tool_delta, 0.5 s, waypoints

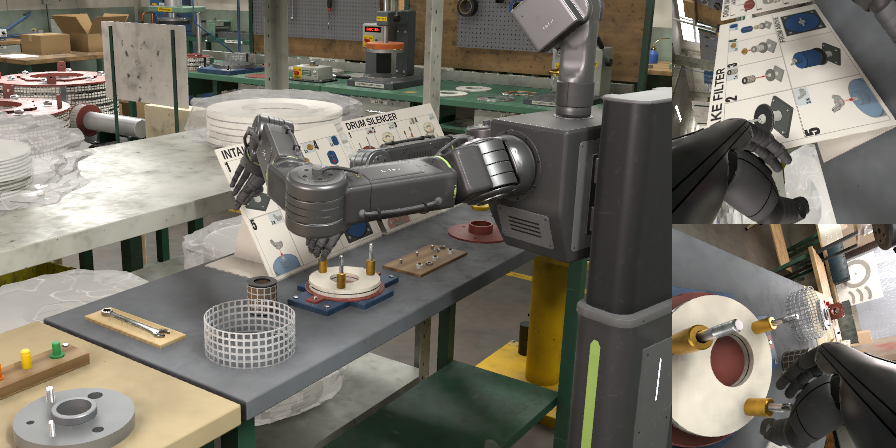R -18 537 1646, -42 90 13, -31 0 -95, 31, tips 13 18 105, 18 61 105, 3 61 105, -11 62 102, -23 64 92. L -186 433 1644, -55 83 9, -16 0 -99, 36, tips 13 -15 104, 18 -64 106, 3 -64 105, -10 -64 102, -23 -66 92. Base. Camera 614, 0 28 96, 100 -1 0

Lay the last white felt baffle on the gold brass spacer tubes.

R466438434506500511524t500486500i500514500m500514500r500514500l500511500 L500500500i500501500r500500500l500500500 B500500500
